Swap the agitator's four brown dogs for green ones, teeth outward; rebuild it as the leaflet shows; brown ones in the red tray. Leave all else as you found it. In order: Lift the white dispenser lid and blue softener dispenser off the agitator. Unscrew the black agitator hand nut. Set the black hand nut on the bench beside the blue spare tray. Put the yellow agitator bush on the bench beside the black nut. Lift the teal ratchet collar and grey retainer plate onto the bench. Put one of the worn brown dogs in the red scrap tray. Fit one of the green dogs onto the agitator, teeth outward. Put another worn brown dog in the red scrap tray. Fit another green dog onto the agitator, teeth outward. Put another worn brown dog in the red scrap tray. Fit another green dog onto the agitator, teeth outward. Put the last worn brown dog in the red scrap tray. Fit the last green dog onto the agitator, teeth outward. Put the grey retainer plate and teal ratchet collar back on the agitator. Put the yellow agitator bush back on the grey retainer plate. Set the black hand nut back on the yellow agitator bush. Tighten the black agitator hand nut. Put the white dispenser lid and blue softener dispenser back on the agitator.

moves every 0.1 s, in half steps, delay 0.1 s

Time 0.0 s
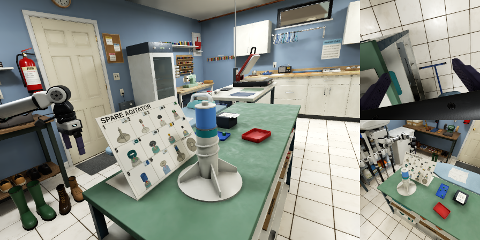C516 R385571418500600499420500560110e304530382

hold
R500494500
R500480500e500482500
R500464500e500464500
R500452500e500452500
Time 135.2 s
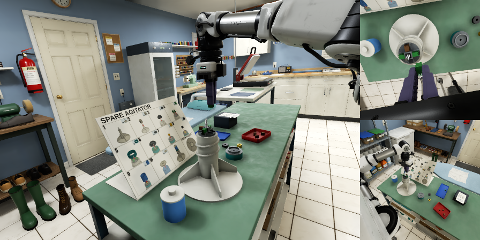C516 R523530395499600501555500584010e568492319

R497538482498504500500
R498524494
hold
R500502500
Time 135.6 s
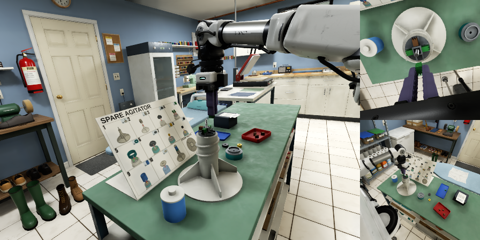C516 R522537389500600500558500581010e570496314

hold
R500504500
R500520500
R502540500500498500500
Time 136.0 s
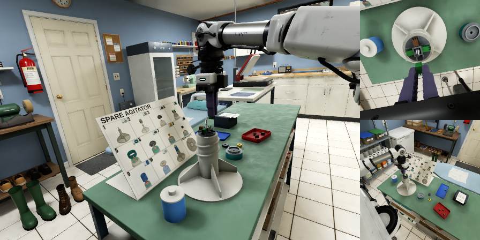C516 R522538389500600500558500582010e570497314

R500548502
R500544502
R500528500
hold
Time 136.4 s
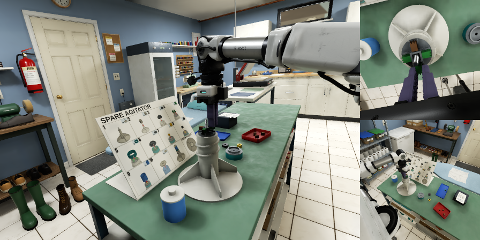C516 R522546389500600500557500582010e570500313

hold
hold
R498506502
R498510502
R498514502
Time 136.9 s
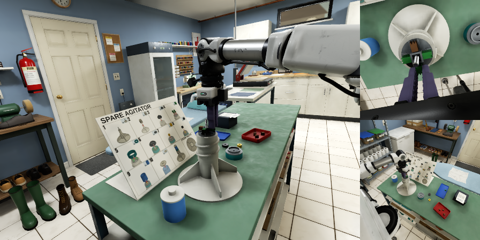C516 R522548389500600500557500582010e570501313

R500512500
R500508500
hold
hold
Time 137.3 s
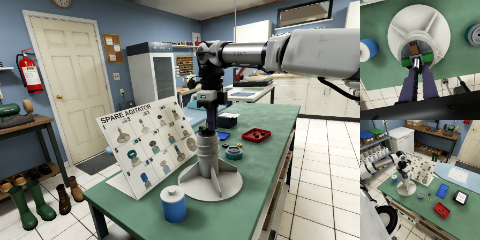C516 R522549389500600500557500582010e570502313

R500500500
hold
hold
hold
R500500500500500500508
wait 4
